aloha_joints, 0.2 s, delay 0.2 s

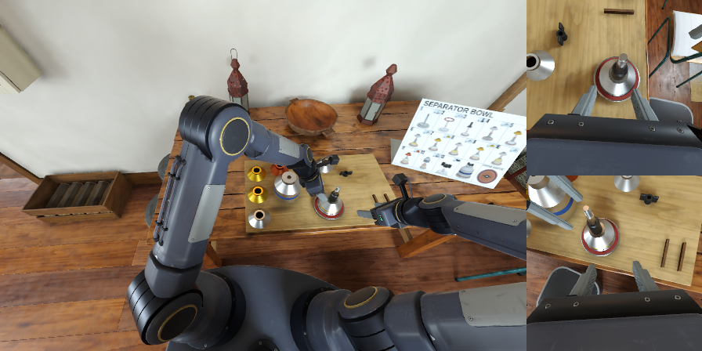R joints 53 8 25 130 19 18 101, 383 -299 162, 45 25 -86, 48 -88 0, 60. L joints -35 55 -6 91 28 26 104, 463 -159 125, 8 -52 -85, -99 -13 -1, 58. Torso joints 514. Base. Camera 46 7 754, 59 7 -81, 12 -99 0
[-0.616, 0.969, -0.100, 1.594, 0.495, 0.454, 1.818, 0.53, 0.923, 0.145, 0.443, 2.274, 0.331, 0.309, 1.762, 0.55, 0.514, 0.000, 0.000, 0.000]

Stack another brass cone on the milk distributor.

[-0.563, 0.732, -0.188, 1.808, 0.522, 0.425, 1.856, 0.55, 0.923, 0.145, 0.442, 2.273, 0.330, 0.309, 1.763, 0.55, 0.514, 0.000, 0.000, 0.000]
